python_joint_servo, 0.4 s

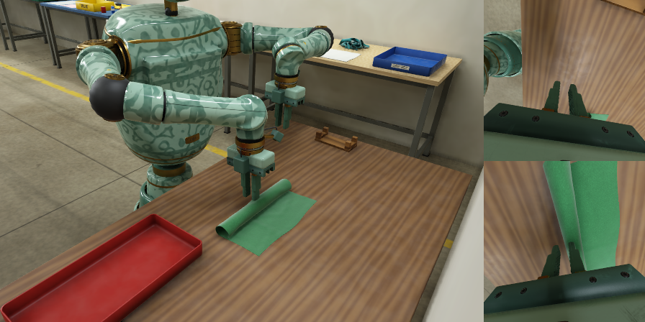R joints 101 27 -102 90 -119 92 -59, 535 -118 43, 7 0 -100, 99 9 7, 18. L joints 101 41 -88 120 130 -112 31, 412 146 114, 0 0 -100, 100 9 0, 18. Torso joints 301. Base. Camera 1047 -684 571, -60 62 -50, 71 70 2
right.servo_j([1.761, 0.466, -1.779, 1.574, -2.084, 1.610, -1.029])
right.gripper.move(0.018)
left.servo_j([1.766, 0.713, -1.543, 2.095, 2.265, -1.956, 0.542])
left.gripper.move(0.018)
torso.move(0.301)
base.move(0.000, 0.000, 0.000)

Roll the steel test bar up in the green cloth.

right.servo_j([1.786, 0.478, -1.775, 1.602, -2.090, 1.615, -1.015])
left.servo_j([1.766, 0.713, -1.543, 2.096, 2.266, -1.956, 0.543])
